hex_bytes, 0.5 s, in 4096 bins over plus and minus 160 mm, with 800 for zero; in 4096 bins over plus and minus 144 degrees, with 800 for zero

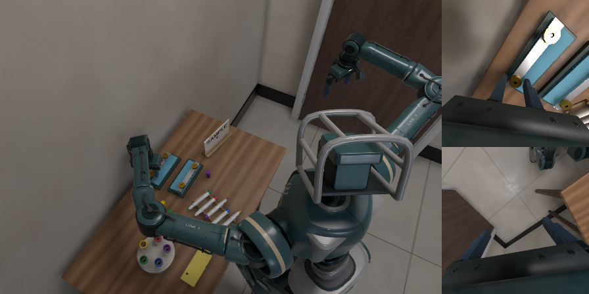R 450 915 894, 0 100 0, -81 0 -58, 110. L -300 1108 612, 0 100 0, 99 0 -11, 34. Base. Camera 1158, -1 83 55, 100 2 0

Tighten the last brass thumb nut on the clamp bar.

800800800800800800000806801809801801949E11800800800
